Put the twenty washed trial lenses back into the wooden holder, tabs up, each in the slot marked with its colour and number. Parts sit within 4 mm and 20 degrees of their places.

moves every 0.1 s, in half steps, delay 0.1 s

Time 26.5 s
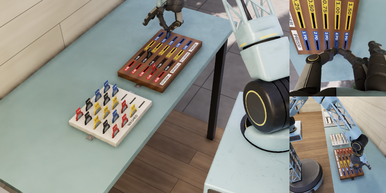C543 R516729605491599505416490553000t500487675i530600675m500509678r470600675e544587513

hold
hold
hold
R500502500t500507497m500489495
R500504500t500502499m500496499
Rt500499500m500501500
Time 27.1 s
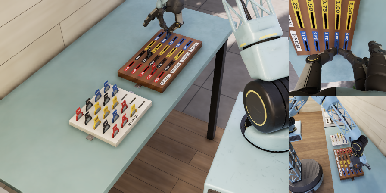C543 R516730605491599505416490553000t500487676i530600675m500509678r470600675e544588513

hold
Rt500499500m500501500
Rt500499500
R500496500t500497500m500503500
R500490497t500495500m500505500
R494482488
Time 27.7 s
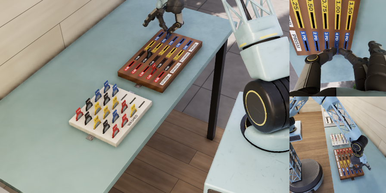C543 R516730605491599505416490553004t500484676i530600675m500512678r470600675e544588513

R486478476t500498500i500512493r500512493
R475478457i500515491r500515491
R464480442i500514491r500514491
R454484426i500509494r500509494
R450488418i500506495r500506495
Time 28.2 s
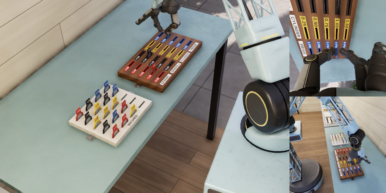C543 R510725594491599506416489553011t500481676i530614666m500516678r470614666e542581507

R448494414i500506495r500506495
R447498412i500508493r500508493
R448500411
R449500412
R448500414i500502498r500502498
